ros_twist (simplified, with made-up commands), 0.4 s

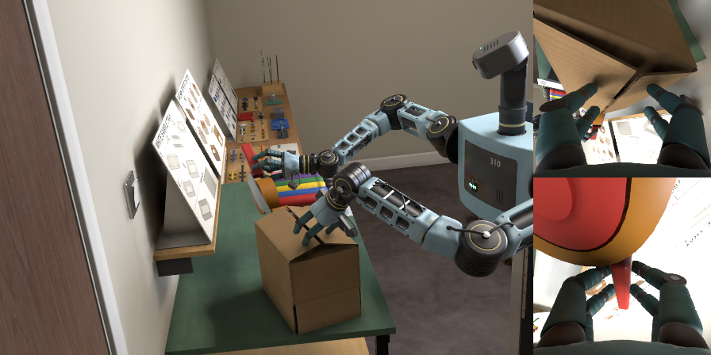R 558 -539 1088, 92 -39 6, 16 49 85, 16, tips 18 -14 130, 19 18 131, -19 16 131, -19 -16 131. L 558 -106 1055, 22 -60 -76, 94 34 0, 64, tips 18 40 131, 19 -40 131, -19 -40 131, -19 40 131. Base. Camera 1062 1178 1756, -28 -89 -37, -94 33 -11

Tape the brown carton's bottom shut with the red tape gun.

right_twist: {linear: {x: -0.002, y: 0.028, z: -0.084}, angular: {x: 0.14, y: -0.02, z: 0.01}}
right_gripper: {position: 0.001}
right_thumb: {thumb_x: 0.000, thumb_y: 0.000, thumb_z: 0.000}
right_index: {index_x: 0.000, index_y: 0.000, index_z: 0.000}
right_middle: {middle_x: 0.000, middle_y: 0.000, middle_z: 0.000}
right_ring: {ring_x: 0.000, ring_y: 0.000, ring_z: 0.000}
left_twist: {linear: {x: 0.000, y: -0.001, z: -0.026}, angular: {x: 0.00, y: 0.00, z: 0.00}}
left_gripper: {position: 0.064}
left_thumb: {thumb_x: 0.000, thumb_y: 0.000, thumb_z: 0.000}
left_index: {index_x: 0.000, index_y: 0.000, index_z: 0.000}
left_middle: {middle_x: 0.000, middle_y: 0.000, middle_z: 0.000}
left_ring: {ring_x: 0.000, ring_y: 0.000, ring_z: 0.000}
cmd_vel: {linear: {x: 0.000, y: 0.000}, angular: {z: 0.000}}
